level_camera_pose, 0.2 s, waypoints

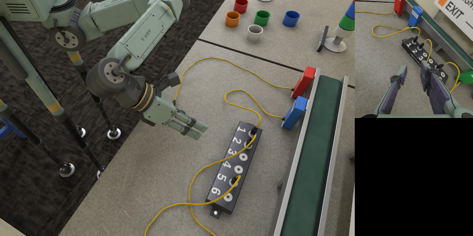R 35 520 322, 74 67 -5, 29 -38 -88, 32. Camera 634, -1 83 55, 100 1 0
R509630331574567495529462412032

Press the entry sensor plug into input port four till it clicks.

R501630351548588498562464431032
